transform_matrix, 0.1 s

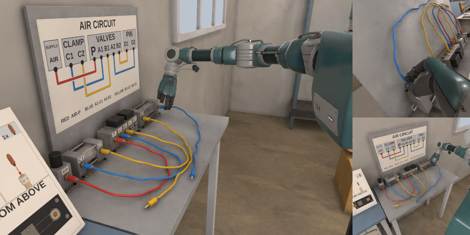R 541 -532 49, 26 -27 -93, -7 95 -30, 1, tips 17 37 124, 26 51 126, 9 56 126, -10 42 56, -22 42 51. Base. Camera 356 611 454, 12 -92 -37, -99 -13 0
matrix: -0.964 -0.071 0.257 0.541 -0.142 0.952 -0.273 -0.532 -0.225 -0.299 -0.927 0.049; gripper: 0.001; thumb: 0.017 0.037 0.124; index: 0.026 0.051 0.126; middle: 0.009 0.056 0.126; ring: -0.010 0.042 0.056; little: -0.022 0.042 0.051
base: 0.000 0.000 0.000

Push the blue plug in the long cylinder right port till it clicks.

matrix: -0.961 -0.068 0.270 0.548 -0.144 0.951 -0.273 -0.532 -0.238 -0.301 -0.924 0.050; gripper: 0.000; thumb: 0.017 0.060 0.115; index: 0.021 0.039 0.120; middle: 0.005 0.042 0.120; little: -0.021 0.041 0.052
